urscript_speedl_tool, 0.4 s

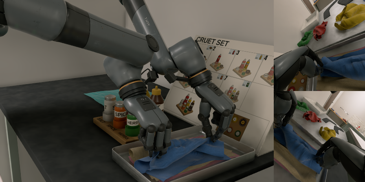R 44 340 659, 1 100 0, 59 -1 -81, 0, tips 16 41 122, 24 54 123, 6 45 63, -14 43 56. L 199 336 750, -4 100 8, -82 -8 57, 0, tips 16 -39 123, 24 -53 124, 6 -45 63, -14 -43 56. Base. Camera 390, 0 28 96, 100 -1 0

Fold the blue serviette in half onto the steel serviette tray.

speedl(in_tool([-0.003, 0.011, -0.031, -0.02, 0.14, -0.06]), a=5) # right
rq_move(255) # right
set_thumb([0.000, 0.000, 0.000]) # right
set_index([0.000, 0.000, 0.000]) # right
set_middle([0.000, 0.000, 0.000]) # right
set_ring([0.000, 0.000, 0.000]) # right
speedl(in_tool([0.006, -0.006, -0.057, 0.09, -0.13, 0.27]), a=5) # left
rq_move(255) # left
set_thumb([0.000, 0.000, 0.000]) # left
set_index([0.000, 0.000, 0.000]) # left
set_middle([0.000, 0.000, 0.000]) # left
set_ring([0.000, 0.000, 0.000]) # left
set_base([0.000, 0.000, 0.000])
